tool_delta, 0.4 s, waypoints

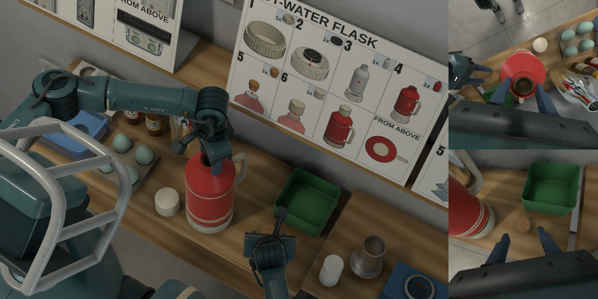R 146 1584 726, 6 80 60, 100 -2 -8, 57. L 8 1404 828, -1 100 1, -40 -1 91, 50. Base. Camera 1665, 2 85 52, 100 -3 0

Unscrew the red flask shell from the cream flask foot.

R500500501500500499500 L501501510501500429488 B501499500
